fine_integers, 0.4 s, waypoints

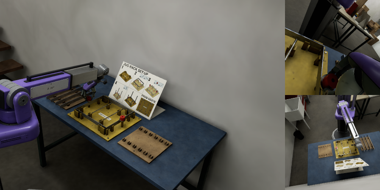R 552 313 75, 0 0 -100, -100 5 0, 27, tips 15 26 122, 21 69 123, 4 67 123, -13 63 119, -28 64 108. Base. Camera -5 -1280 1105, 46 73 -50, 87 -49 9
55166,31265,7502,21686,-22727,66,2723,1513,2573,12166,2106,6855,12310,403,6736,12260,-1256,6281,11940,-2767,6423,10756,0,0,0

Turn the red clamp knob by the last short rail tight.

55218,31169,7428,19497,-24604,75,989,1612,3837,11871,2113,5932,12116,401,6283,12144,-1255,6068,11940,-2767,6303,10756,-4,-4,0
